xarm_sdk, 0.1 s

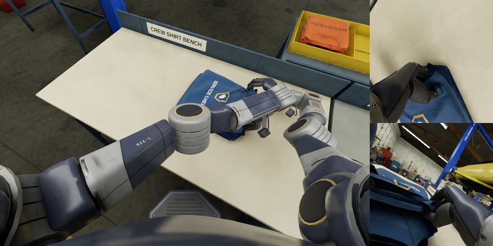R 613 -322 88, 35 61 -71, 50 52 69, 13, tips 16 38 122, 21 64 124, 4 67 125, -12 65 122, -27 67 110. L 438 -227 88, 35 62 -70, 13 71 69, 20, tips 15 -33 124, 21 -69 125, 4 -68 125, -13 -66 122, -28 -67 109. Base. Head 0 60. Camera 101 -3 685, 49 0 -87, 0 -100 0
right.set_servo_cartesian([613.3, -322.5, 87.9, 135.5, -7.4, 143.0])
right.set_gripper_position(112)
right.move_thumb(15.8, 38.0, 121.7)
right.move_index(20.8, 64.3, 124.3)
right.move_middle(4.3, 67.0, 124.7)
right.move_ring(-12.3, 64.7, 122.0)
right.move_little(-27.5, 66.6, 109.5)
left.set_servo_cartesian([438.4, -226.8, 88.1, 135.5, 9.5, 160.3])
left.set_gripper_position(181)
left.move_thumb(15.2, -33.3, 123.6)
left.move_index(20.6, -69.0, 125.2)
left.move_middle(4.2, -68.5, 125.1)
left.move_ring(-12.9, -65.7, 121.8)
left.move_little(-28.1, -67.2, 109.0)
base.move(0.0, 0.0, 0.0)
head.move(-0.1, 60.2)

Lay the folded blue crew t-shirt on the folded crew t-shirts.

right.set_servo_cartesian([612.8, -322.8, 88.5, 135.5, -7.4, 143.1])
right.set_gripper_position(115)
right.move_thumb(15.9, 35.5, 122.6)
right.move_index(20.7, 63.2, 123.9)
right.move_middle(4.3, 64.9, 124.2)
right.move_ring(-12.3, 62.8, 121.9)
right.move_little(-27.5, 64.7, 109.5)
left.set_servo_cartesian([438.4, -226.9, 89.1, 135.5, 9.5, 160.4])
left.set_gripper_position(172)
left.move_thumb(15.5, -32.5, 123.9)
left.move_index(20.6, -67.6, 125.1)
left.move_middle(4.2, -67.3, 124.7)
left.move_ring(-12.9, -64.3, 121.8)
left.move_little(-27.1, -65.9, 109.0)
base.move(0.1, 0.2, 0.0)
